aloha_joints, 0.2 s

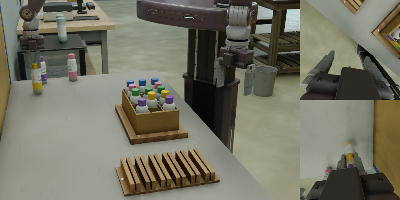R joints 49 62 28 54 -1 36 -102, 382 -557 133, -1 0 -100, 80 -59 0, 26. L joints 33 17 52 111 -16 -1 -26, 265 318 196, 1 0 -100, -15 -99 0, 94. Torso joints 942. Base. Camera 1350 852 625, -72 -58 -37, -63 78 0
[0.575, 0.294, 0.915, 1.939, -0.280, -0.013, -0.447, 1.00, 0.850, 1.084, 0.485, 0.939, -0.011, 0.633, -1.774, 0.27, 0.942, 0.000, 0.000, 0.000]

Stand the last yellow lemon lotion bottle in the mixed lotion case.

[0.578, 0.295, 0.915, 1.939, -0.281, -0.014, -0.448, 1.00, 0.840, 0.951, 0.511, 1.031, -0.011, 0.646, -1.765, 0.17, 0.942, 0.000, 0.000, 0.000]
